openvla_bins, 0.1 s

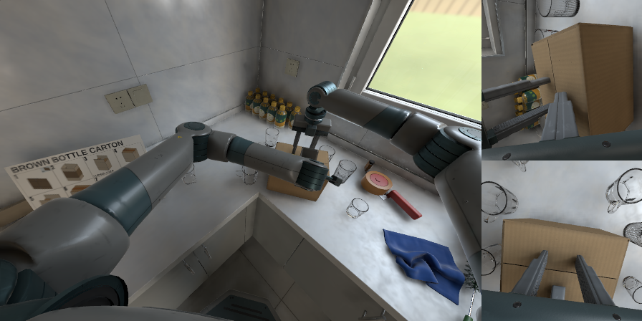R 262 -35 746, 0 69 72, 96 21 -21, 52. L 246 6 703, 24 -12 96, -18 97 17, 0. Base. Head 12 46. Camera 695, 0 -69 -72

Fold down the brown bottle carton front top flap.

129 122 122 128 128 128 103 128 128 128 128 128 128 0 128 128 128 128 128
